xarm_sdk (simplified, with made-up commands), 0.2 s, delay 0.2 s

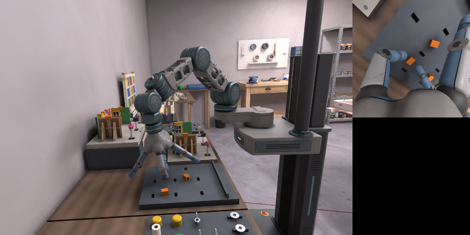R 506 323 32, -16 -2 -99, -10 99 -1, 36, tips 0 -27 157, 124 0 139, 0 28 157, -124 0 138. Base. Camera 421 988 402, 5 -97 -24, -100 -4 -5
arm.set_servo_cartesian([506.1, 323.4, 32.0, -179.7, -9.5, -174.3])
arm.set_gripper_position(193)
arm.move_thumb(0.0, -27.4, 157.2)
arm.move_index(123.6, 0.0, 138.5)
arm.move_middle(0.0, 27.9, 157.2)
arm.move_ring(-123.8, 0.0, 138.3)
base.move(0.0, 0.0, 0.0)

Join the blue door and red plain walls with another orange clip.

arm.set_servo_cartesian([506.7, 323.7, 19.5, -180.1, -9.7, -174.2])
arm.set_gripper_position(134)
arm.move_thumb(0.0, -20.8, 157.2)
arm.move_index(123.7, 0.0, 138.0)
arm.move_middle(0.0, 21.7, 157.2)
arm.move_ring(-123.9, 0.0, 138.8)
